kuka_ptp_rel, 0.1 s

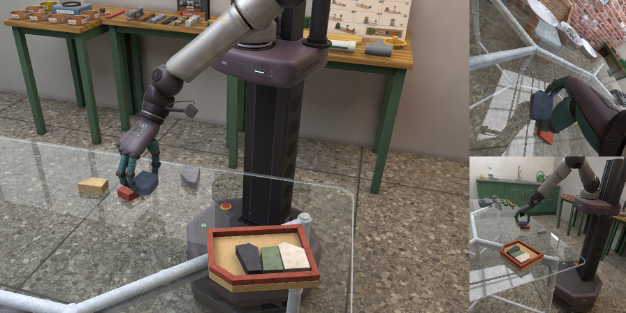R joints -44 70 -53 113 -45 -39 85, 548 12 78, 0 0 -100, 100 -5 0, 58, tips 15 10 124, 24 83 125, 7 83 125, -10 43 56, -22 42 51. Torso joints 717. Base. Camera 1150 682 659, -71 -48 -51, -57 82 2

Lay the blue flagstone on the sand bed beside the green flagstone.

PTP_REL {A1 -2.00, A2 -2.00, A3 3.13, A4 -1.23, A5 0.50, A6 7.92, A7 4.13}
GRIP(43.7)
